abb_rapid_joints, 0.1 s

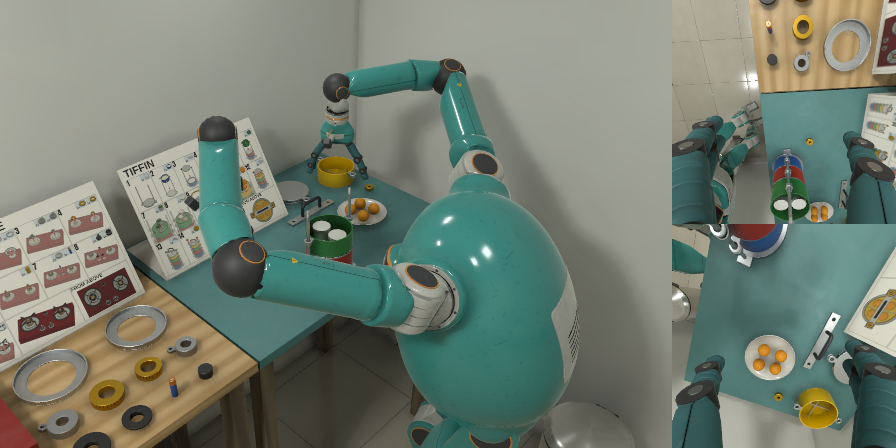R joints 130 88 -97 110 113 -90 39, 441 -294 1054, -1 -1 -100, 99 12 -1, 126, tips 0 -75 146, 12 74 147, -12 74 147. L joints 127 71 -74 96 -64 105 32, 463 203 1149, 1 0 -100, 90 -43 1, 126, tips 0 75 146, 12 -74 147, -12 -74 147. Torso joints 438. Base. Camera -191 1120 1945, 34 -75 -57, -91 -41 0
T_ROB_R: MoveAbsJ [130.3,87.5,-97.0,109.7,113.2,-89.5,39.4], vmax, fine, tool0;
T_ROB_R: g_MoveTo 126.1;
T_ROB_R: Set_thumb [0.0,-75.5,145.8];
T_ROB_R: Set_index [11.5,74.1,146.5];
T_ROB_R: Set_middle [-11.5,73.9,146.6];
T_ROB_L: MoveAbsJ [126.7,71.1,-74.4,96.0,-64.4,105.0,31.5], vmax, fine, tool0;
T_ROB_L: g_MoveTo 126.1;
T_ROB_L: Set_thumb [0.0,75.3,145.6];
T_ROB_L: Set_index [11.5,-73.9,146.7];
T_ROB_L: Set_middle [-11.5,-73.6,146.6];
Set_torso [437.9];
Set_base [0.0,0.0,0.0];

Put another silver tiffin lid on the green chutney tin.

T_ROB_R: MoveAbsJ [128.6,88.4,-99.4,104.7,111.2,-88.4,47.8], vmax, fine, tool0;
T_ROB_R: Set_thumb [0.0,-74.8,146.1];
T_ROB_R: Set_index [11.5,74.0,146.6];
T_ROB_R: Set_middle [-11.5,73.8,146.6];
T_ROB_L: MoveAbsJ [126.8,71.1,-74.4,95.9,-64.4,105.1,31.5], vmax, fine, tool0;
T_ROB_L: Set_thumb [0.0,74.6,145.4];
T_ROB_L: Set_index [11.5,-73.1,146.6];
T_ROB_L: Set_middle [-11.5,-73.7,146.5];
Set_base [0.1,-0.1,0.0];
